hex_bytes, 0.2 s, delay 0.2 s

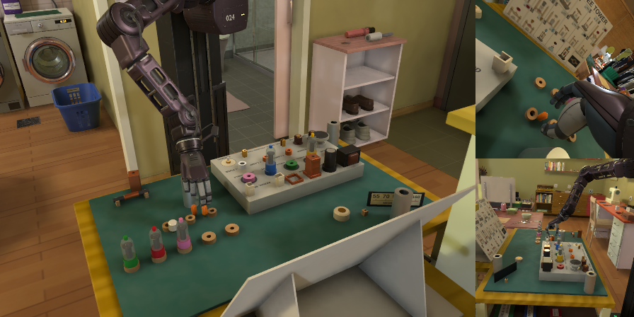R -110 570 831, 0 100 0, 30 0 -96, 37, tips 13 14 104, 20 64 105, 5 64 105, -8 34 55, -18 33 50. Base. Camera 640, -2 49 87, 100 4 0

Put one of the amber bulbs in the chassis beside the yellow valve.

80580F8A8800800800B0E8018267F48008008008007FC7F4800800800800800800800800800
